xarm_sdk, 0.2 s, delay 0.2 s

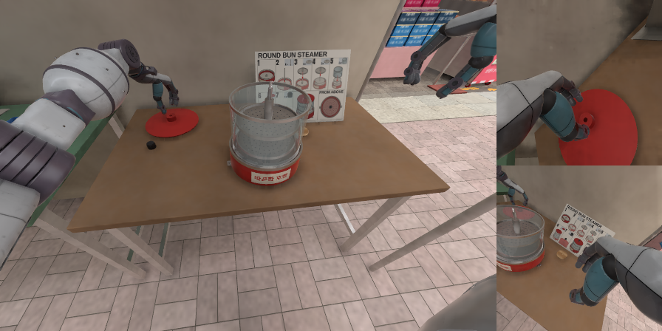R 496 -581 316, 1 17 -98, 100 -8 0, 54, tips 21 21 153, 34 95 155, 9 96 154. L 1073 21 92, -1 0 -100, -82 57 1, 59, tips 21 -18 153, 34 -98 154, 10 -98 154. Base. Camera 252 -30 490, 64 -26 -73, -37 -93 0
right.set_servo_cartesian([495.9, -580.7, 316.5, -179.8, -10.0, 85.5])
right.set_gripper_position(389)
right.move_thumb(21.0, 20.6, 153.2)
right.move_index(33.6, 95.3, 154.6)
right.move_middle(9.0, 95.6, 154.2)
left.set_servo_cartesian([1072.6, 21.3, 92.4, 179.6, -0.5, -124.6])
left.set_gripper_position(424)
left.move_thumb(21.1, -18.3, 153.0)
left.move_index(33.5, -97.9, 154.4)
left.move_middle(9.5, -98.2, 154.1)
base.move(0.0, 0.0, 0.0)

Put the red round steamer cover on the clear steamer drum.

right.set_servo_cartesian([495.8, -580.6, 316.6, -179.8, -10.1, 85.5])
right.set_gripper_position(394)
right.move_thumb(21.0, 20.4, 153.2)
right.move_index(33.5, 96.1, 154.6)
right.move_middle(8.9, 96.2, 154.2)
left.set_servo_cartesian([1074.8, 21.0, 88.5, 179.9, 0.0, -124.5])
left.set_gripper_position(427)
left.move_thumb(21.2, -18.1, 153.0)
left.move_index(33.5, -97.8, 154.4)
base.move(0.0, -0.1, 0.0)
